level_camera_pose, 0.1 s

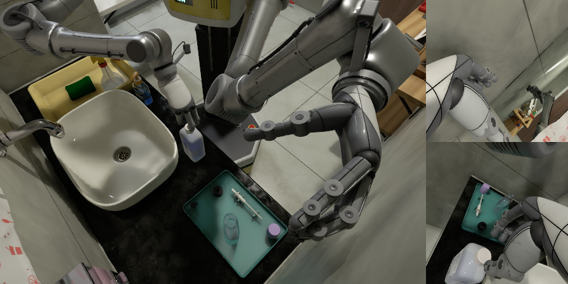R -106 632 476, 0 100 0, 48 0 -88, 41, tips 14 22 134, 25 79 135, 7 79 135, -11 44 72. L 55 252 117, -94 14 -31, -30 12 95, 104, tips 9 10 133, 25 -112 135, 6 -113 135, -11 -113 131. Base. Camera 856, -4 85 52, 100 4 0
R474658369500600500548500412041t500500500i500500500m500500500r500500500 L514563279406514469470512595104t500500500i500500500m500500500r500500500 B500500500

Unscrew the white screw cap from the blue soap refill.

R473663369500600500548500412040t500501500
